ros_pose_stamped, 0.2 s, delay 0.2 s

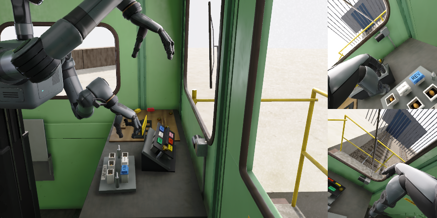R 561 -153 519, 0 0 -100, 100 0 0, 96, tips 17 -13 122, 29 106 123, 6 107 125, -18 107 121. L 446 -40 176, 2 -2 -100, -100 -8 -2, 34, tips 17 -21 124, 26 -72 124, 6 -72 125, -13 -41 66. Base. Camera 655 -1095 639, -5 95 -31, 100 6 1
right_pose: {position: {x: 0.5613, y: -0.1525, z: 0.5187}, orientation: {x: -0.707, y: -0.707, z: 0.000, w: 0.000}}
right_gripper: {position: 0.0960}
right_thumb: {thumb_x: 0.0168, thumb_y: -0.0127, thumb_z: 0.1219}
right_index: {index_x: 0.0291, index_y: 0.1060, index_z: 0.1235}
right_middle: {middle_x: 0.0056, middle_y: 0.1070, middle_z: 0.1246}
right_ring: {ring_x: -0.0180, ring_y: 0.1068, ring_z: 0.1211}
left_pose: {position: {x: 0.4462, y: -0.0402, z: 0.1764}, orientation: {x: -0.733, y: 0.680, z: -0.015, w: 0.001}}
left_gripper: {position: 0.0339}
left_thumb: {thumb_x: 0.0165, thumb_y: -0.0214, thumb_z: 0.1240}
left_index: {index_x: 0.0258, index_y: -0.0719, index_z: 0.1244}
left_middle: {middle_x: 0.0056, middle_y: -0.0717, middle_z: 0.1249}
left_ring: {ring_x: -0.0131, ring_y: -0.0405, ring_z: 0.0663}
base: {forward: 0.0000, left: 0.0000, turn_left: 0.000}

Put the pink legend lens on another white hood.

right_pose: {position: {x: 0.5615, y: -0.1516, z: 0.5187}, orientation: {x: -0.707, y: -0.707, z: 0.000, w: 0.000}}
left_pose: {position: {x: 0.4780, y: 0.0403, z: 0.2233}, orientation: {x: -0.636, y: 0.771, z: -0.012, w: -0.002}}
left_gripper: {position: 0.0344}
left_thumb: {thumb_x: 0.0164, thumb_y: -0.0213, thumb_z: 0.1240}
left_index: {index_x: 0.0258, index_y: -0.0720, index_z: 0.1244}
left_middle: {middle_x: 0.0056, middle_y: -0.0718, middle_z: 0.1249}
left_ring: {ring_x: -0.0133, ring_y: -0.0406, ring_z: 0.0658}
